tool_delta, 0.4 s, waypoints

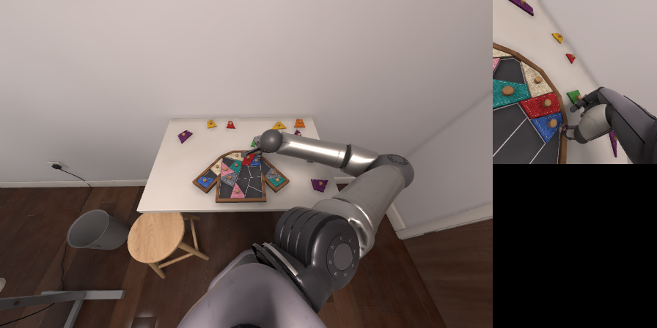R 48 543 431, 0 100 0, -14 0 99, 17, tips 13 18 104, 13 59 106, 5 37 58, -8 34 52. Base. Head -40 55. Camera 601, 0 82 57, 100 0 0

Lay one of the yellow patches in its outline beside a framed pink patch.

R408623484500500480501t500499500i500502500m500500503r500500504 B500500500 E501500
